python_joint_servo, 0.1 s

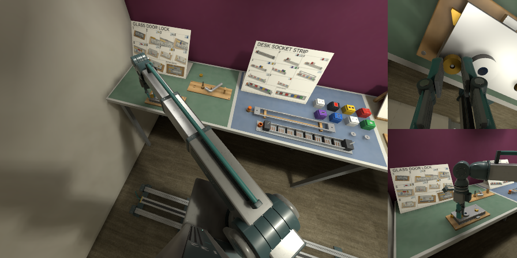R joints -50 91 179 179 0 -91 20, 571 632 946, 0 0 -100, 51 -86 0, 22. Torso joints 669. Camera 19 189 1642, 48 14 -86, 29 -96 0
arm.servo_j([-0.881, 1.588, 0.179, 0.179, 0.001, -1.588, 0.345])
arm.gripper.move(0.022)
torso.move(0.669)

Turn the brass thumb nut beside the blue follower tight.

arm.servo_j([-0.881, 1.588, 0.179, 0.179, 0.001, -1.588, 0.929])
arm.gripper.move(0.000)
